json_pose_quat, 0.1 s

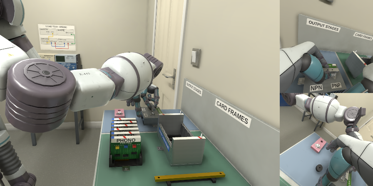R 630 58 85, 0 0 -100, -17 98 0, 119, tips 22 -14 152, 34 129 153, 9 130 154. L 731 117 76, 5 -74 -67, -100 -7 1, 0, tips 22 -42 153, 24 -71 155, 8 -56 78. Base. Camera 531 -760 407, 14 95 -28, 99 -14 4
{"right": {"position": [0.630, 0.058, 0.085], "rotation": [0.002, 0.088, -0.996, -0.001], "gripper": 0.119, "thumb": [0.022, -0.014, 0.152], "index": [0.034, 0.129, 0.153], "middle": [0.009, 0.130, 0.154]}, "left": {"position": [0.731, 0.117, 0.076], "rotation": [0.281, 0.668, -0.622, 0.297], "gripper": 0.000, "thumb": [0.022, -0.042, 0.153], "index": [0.024, -0.071, 0.155], "middle": [0.008, -0.056, 0.078]}, "base": [0.000, 0.000, 0.000]}

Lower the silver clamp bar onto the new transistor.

{"right": {"position": [0.630, 0.058, 0.084], "rotation": [0.003, 0.088, -0.996, -0.001], "index": [0.034, 0.129, 0.154]}, "left": {"position": [0.731, 0.117, 0.071], "thumb": [0.024, -0.053, 0.150], "index": [0.026, -0.061, 0.152]}}
